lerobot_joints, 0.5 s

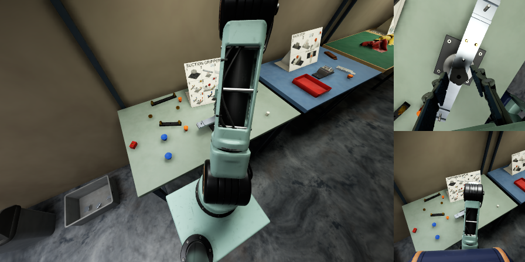R joints 30 34 -8 107 6 40 11, 413 -284 122, 0 0 -100, -79 -61 0, 50. Torso joints 453. Base. Head -27 55. Camera -16 102 719, 51 -26 -82, -46 -89 0
{"j1.pos": 30.5, "j2.pos": 33.7, "j3.pos": -7.5, "j4.pos": 106.9, "j5.pos": 6.2, "j6.pos": 39.9, "j7.pos": 11.2, "grip.pos": 36, "t1.pos": 453.4, "forward.pos": 0.0, "left.pos": 0.0, "turn_left.pos": 0.0, "pan.pos": -27.2, "tilt.pos": 55.0}

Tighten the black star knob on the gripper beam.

{"j1.pos": 42.5, "j2.pos": 33.5, "j3.pos": 7.6, "j4.pos": 107.2, "j5.pos": -6.8, "j6.pos": 39.5, "j7.pos": -40.3, "grip.pos": 36, "t1.pos": 453.4, "forward.pos": 0.0, "left.pos": -0.1, "turn_left.pos": 0.0, "pan.pos": -27.1, "tilt.pos": 55.0}
